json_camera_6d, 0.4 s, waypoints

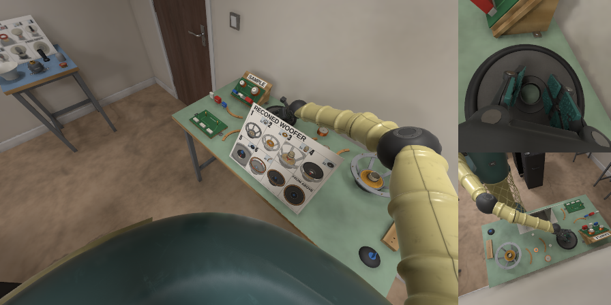R 293 -219 1120, -13 -8 99, 98 -16 11, 45. Base. Camera 805, 0 -60 -80
{"arm": {"position": [0.293, -0.219, 1.120], "rotation": [-0.145, -0.985, -0.095, 0.981, -0.155, 0.115], "gripper": 0.045}, "base": [0.000, 0.000, 0.000]}

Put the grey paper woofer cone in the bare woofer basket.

{"arm": {"position": [0.294, -0.226, 1.107], "rotation": [-0.132, -0.987, -0.093, 0.984, -0.141, 0.105], "gripper": 0.035}, "base": [0.000, 0.000, 0.000]}
